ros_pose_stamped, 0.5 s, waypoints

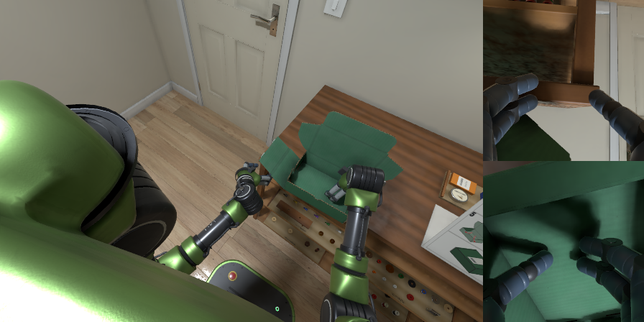R 562 -67 819, -1 17 -98, -99 17 4, 23, tips 0 -19 143, 12 23 144, -12 20 146. L 505 205 798, 80 -11 -59, 13 99 -1, 50, tips 0 34 145, 12 -33 147, -12 -33 147. Base. Head 33 57. Camera 87 39 1550, 46 29 -84, 54 -84 0
right_pose: {position: {x: 0.5618, y: -0.0672, z: 0.8185}, orientation: {x: -0.642, y: 0.762, z: 0.069, w: 0.054}}
right_gripper: {position: 0.0235}
right_thumb: {thumb_x: 0.0000, thumb_y: -0.0189, thumb_z: 0.1429}
right_index: {index_x: 0.0115, index_y: 0.0234, index_z: 0.1440}
right_middle: {middle_x: -0.0115, middle_y: 0.0199, middle_z: 0.1458}
left_pose: {position: {x: 0.5047, y: 0.2051, z: 0.7984}, orientation: {x: 0.058, y: 0.891, z: -0.034, w: 0.449}}
left_gripper: {position: 0.0497}
left_thumb: {thumb_x: 0.0000, thumb_y: 0.0339, thumb_z: 0.1453}
left_index: {index_x: 0.0115, index_y: -0.0328, index_z: 0.1468}
left_middle: {middle_x: -0.0115, middle_y: -0.0330, middle_z: 0.1466}
base: {forward: 0.0000, left: 0.0000, turn_left: 0.000}
head: {pan: 0.570, tilt: 0.997}

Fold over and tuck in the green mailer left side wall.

right_pose: {position: {x: 0.5593, y: -0.0670, z: 0.8037}, orientation: {x: -0.642, y: 0.761, z: 0.074, w: 0.052}}
right_gripper: {position: 0.0076}
right_thumb: {thumb_x: 0.0000, thumb_y: -0.0159, thumb_z: 0.1429}
right_index: {index_x: 0.0115, index_y: 0.0194, index_z: 0.1450}
right_middle: {middle_x: -0.0115, middle_y: 0.0169, middle_z: 0.1448}
left_pose: {position: {x: 0.5325, y: 0.2025, z: 0.8714}, orientation: {x: 0.221, y: 0.881, z: -0.142, w: 0.393}}
left_gripper: {position: 0.0502}
left_thumb: {thumb_x: 0.0000, thumb_y: 0.0338, thumb_z: 0.1454}
left_index: {index_x: 0.0115, index_y: -0.0331, index_z: 0.1468}
left_middle: {middle_x: -0.0115, middle_y: -0.0328, middle_z: 0.1467}
base: {forward: 0.0001, left: 0.0000, turn_left: 0.000}
